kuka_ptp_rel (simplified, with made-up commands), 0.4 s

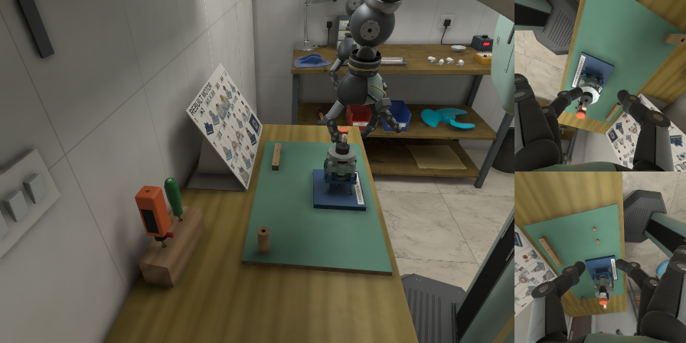R joints 121 38 -121 118 -59 20 -20, 463 -139 1080, -4 17 -98, -99 -17 1, 45, tips 0 -32 145, 23 102 129, 0 31 147, -23 103 129. L joints 125 49 -115 137 -70 14 33, 395 192 1100, 5 -8 -100, 81 59 -1, 53, tips 0 36 145, 23 -102 130, 0 -35 147, -23 -102 130. Torso joints 823. Base. Camera 310 858 1459, 36 -73 -58, -91 -41 -4

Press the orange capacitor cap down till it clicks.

R: PTP_REL {A1 -0.06, A2 -0.05, A3 -0.03, A4 -0.17, A5 0.01, A6 0.05, A7 -0.11}
R: GRIP(45.4)
L: PTP_REL {A1 5.21, A2 23.14, A3 -5.71, A4 1.95, A5 -6.79, A6 0.06, A7 -35.74}
L: GRIP(54.9)
